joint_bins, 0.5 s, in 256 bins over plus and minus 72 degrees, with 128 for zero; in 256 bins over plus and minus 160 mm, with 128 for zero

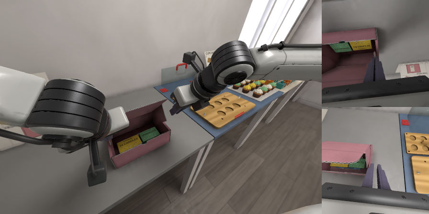R joints 123 58 -103 131 83 -72 66, 457 -179 169, 54 14 -83, 18 -98 -4, 12. L joints 143 13 -121 126 -86 65 119, 427 78 144, 55 12 -82, -26 96 -3, 2. Torso joints 296. Base. Camera 153 -26 440, 77 -24 -60, -29 -96 0

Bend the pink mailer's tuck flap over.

125 132 129 126 123 135 124 69 128 128 128 128 128 128 128 0 128 128 128 128
